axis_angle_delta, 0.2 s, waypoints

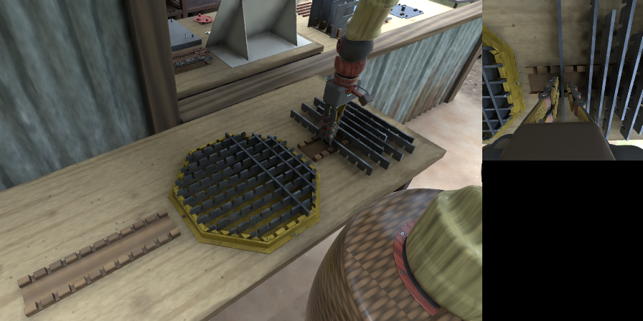R 532 -264 49, 0 0 -100, 10 -100 0, 18. Base. Camera 13 376 662, 61 -38 -69, -50 -86 3

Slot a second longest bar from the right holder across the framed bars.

position: 0.1 0.0 0.0; gripper: 0.0
base: 0.0 0.0 0.0
